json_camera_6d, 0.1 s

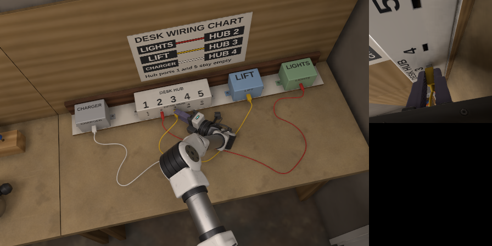R -25 -37 1288, -78 -43 45, 18 53 83, 13. Base. Camera 1180, -6 -45 -89
{"arm": {"position": [-0.025, -0.037, 1.288], "rotation": [0.593, -0.731, 0.338, 0.182, 0.531, 0.828], "gripper": 0.013}, "base": [0.000, 0.000, 0.000]}

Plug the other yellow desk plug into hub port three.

{"arm": {"position": [-0.027, -0.041, 1.291], "rotation": [0.615, -0.720, 0.322, 0.186, 0.529, 0.828], "gripper": 0.027}, "base": [0.000, 0.000, 0.000]}
